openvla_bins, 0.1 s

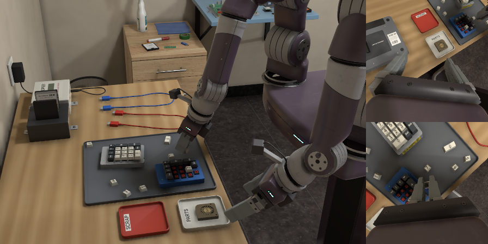R -1 66 1322, -34 68 65, 42 -51 75, 15. L 127 170 1000, -61 48 63, 48 -42 77, 94. Base. Camera 791, 0 -86 -51

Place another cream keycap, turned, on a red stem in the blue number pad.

126 128 124 125 106 111 27 128 128 128 128 128 128 255 128 128 128
